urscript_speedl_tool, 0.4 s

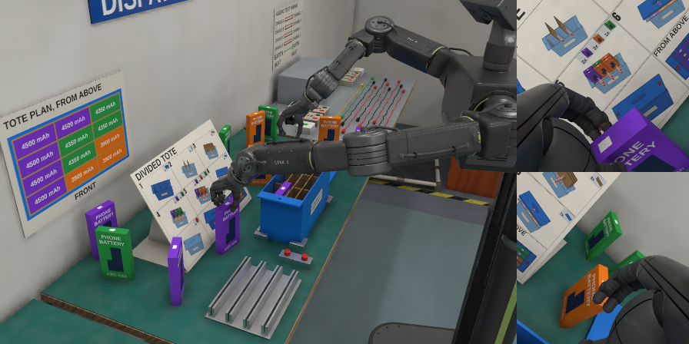R 114 616 1430, 0 100 0, -92 0 40, 36, tips 12 15 105, 20 63 105, 5 63 105, -8 34 56, -17 33 50. L -75 697 1114, 0 100 0, 81 0 -58, 26, tips 13 -20 104, 20 -59 105, 5 -57 105, -9 -34 56, -18 -32 49. Base. Camera 839, 1 47 88, 100 -2 0

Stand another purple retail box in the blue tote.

speedl(in_tool([0.000, 0.000, 0.000, 0.00, 0.00, 0.00]), a=5) # right
rq_move(140) # right
set_thumb([0.000, 0.000, 0.000]) # right
set_index([0.000, 0.000, 0.000]) # right
set_middle([0.000, 0.000, 0.000]) # right
set_ring([0.000, 0.000, 0.000]) # right
set_little([0.000, 0.000, 0.000]) # right
speedl(in_tool([0.000, -0.001, 0.000, 0.00, 0.00, 0.00]), a=5) # left
rq_move(205) # left
set_thumb([0.001, -0.004, 0.000]) # left
set_index([0.000, 0.011, 0.001]) # left
set_middle([0.000, 0.007, 0.001]) # left
set_ring([0.000, 0.000, 0.000]) # left
set_little([0.000, 0.000, 0.000]) # left
set_base([0.000, 0.000, 0.000])
